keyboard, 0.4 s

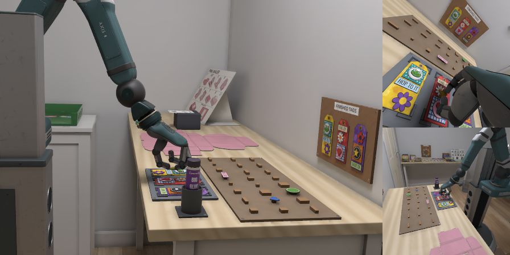R -38 315 1119, 0 100 0, 100 0 -9, 3, tips 18 33 106, 18 59 108, 6 44 66. Base. Camera 343, 1 17 99, 100 -4 0

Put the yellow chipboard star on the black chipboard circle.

> x3 B -59 0 0.0
